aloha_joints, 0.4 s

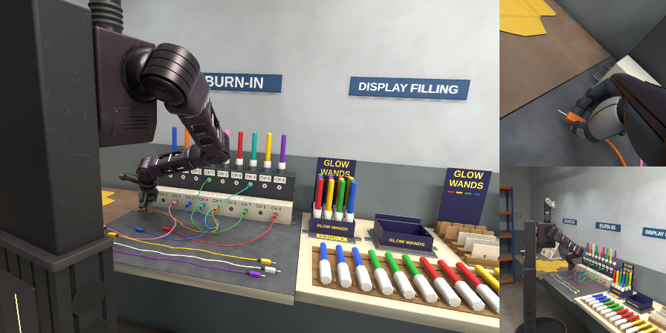R joints 56 -5 -112 86 20 -55 91, 331 224 32, -14 14 -98, 83 55 -4, 7, tips 12 29 104, 20 48 106, 5 49 105, -8 34 50, -18 33 45. Torso joints 730. Base. Camera -379 -569 421, 88 43 -20, 45 -89 5
[0.977, -0.092, -1.959, 1.504, 0.342, -0.967, 1.583, 0.09, 0.012, 0.029, 0.104, 0.020, 0.048, 0.106, 0.005, 0.049, 0.105, -0.008, 0.034, 0.050, -0.018, 0.033, 0.045, 0.730, 0.000, 0.000, 0.000]

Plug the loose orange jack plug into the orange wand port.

[0.941, -0.045, -1.686, 1.572, 0.594, -1.207, 1.448, 0.00, 0.014, 0.047, 0.098, 0.018, 0.038, 0.102, 0.005, 0.041, 0.101, -0.008, 0.035, 0.048, -0.018, 0.034, 0.044, 0.730, 0.000, 0.000, 0.000]
